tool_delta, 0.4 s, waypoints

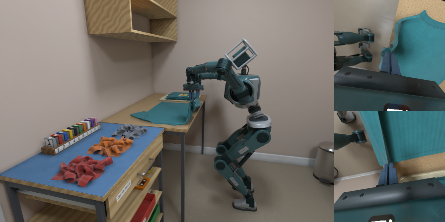R 298 425 1995, 2 100 0, -95 2 30, 2. L 178 337 1492, 4 100 -2, -95 4 30, 2. Base. Camera 1303, -1 27 96, 100 2 0

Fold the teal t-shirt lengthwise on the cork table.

R499519496500500500499 L499542487497500500498 B500500500
